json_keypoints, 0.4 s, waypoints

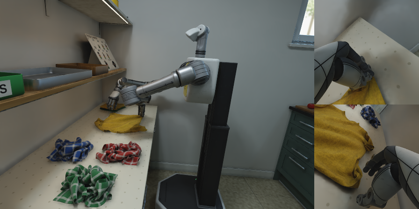R 709 -205 865, 11 8 -99, 17 98 9, 54, tips 13 16 134, 25 86 136, 7 86 135, -11 86 131. L 453 -185 827, -1 -3 -100, 4 100 -3, 0, tips 19 -54 131, 25 -59 137, 6 -56 136, -11 -51 132. Base. Camera 216 1201 1313, 8 -96 -26, -99 -10 7
{"right": {"points": [696.5, -214.6, 983.5, 703.3, -241.7, 861.1, 715.6, -169.0, 868.0], "thumb": [12.8, 15.7, 134.1], "index": [24.8, 85.8, 135.5], "middle": [6.7, 85.9, 135.2], "ring": [-11.3, 86.4, 131.0]}, "left": {"points": [453.5, -181.7, 946.5, 453.3, -175.3, 826.3, 452.4, -195.2, 826.9], "thumb": [19.4, -54.0, 130.7], "index": [25.2, -59.3, 136.5], "middle": [5.6, -56.4, 135.5], "ring": [-11.4, -51.1, 131.6]}, "base": [0.0, 0.0, 0.000]}

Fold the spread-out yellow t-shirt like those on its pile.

{"right": {"points": [702.5, -203.1, 957.2, 701.7, -231.4, 834.8, 708.4, -157.9, 840.1], "thumb": [12.5, 16.0, 134.1], "middle": [6.7, 85.9, 135.1], "ring": [-11.3, 86.9, 131.0]}, "left": {"points": [453.5, -181.7, 946.5, 453.2, -175.3, 826.2, 452.3, -195.3, 826.8], "thumb": [22.4, -79.5, 114.9], "index": [20.3, -33.5, 123.9], "middle": [5.6, -44.9, 129.3], "ring": [-11.4, -51.5, 131.6]}}
